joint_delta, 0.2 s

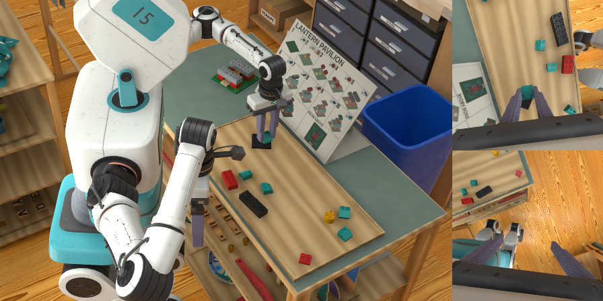R joints 134 68 -85 131 -45 111 -107, 240 -260 1063, 0 0 -100, 0 -100 0, 128. L joints 90 51 -88 107 90 -91 -9, 446 232 854, 1 0 -100, -90 -43 0, 30. Torso joints 281. Base. Camera 251 -1136 2146, 4 71 -70, 100 -2 3

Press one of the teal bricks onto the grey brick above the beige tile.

R500499500500500500501500 L496586504519501497458470 B500500500
